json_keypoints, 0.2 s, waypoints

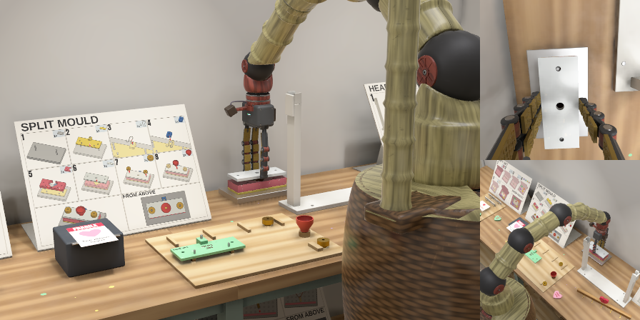R 773 -122 74, 0 2 -100, -99 11 0, 57. Camera -741 958 604, 80 -54 -26, -56 -83 -1
{"arm": {"points": [773.1, -124.3, 193.6, 811.7, -126.8, 73.7, 734.9, -118.0, 73.7]}}

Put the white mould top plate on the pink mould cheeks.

{"arm": {"points": [772.7, -124.2, 189.0, 807.4, -126.3, 69.0, 738.3, -118.3, 69.0]}}
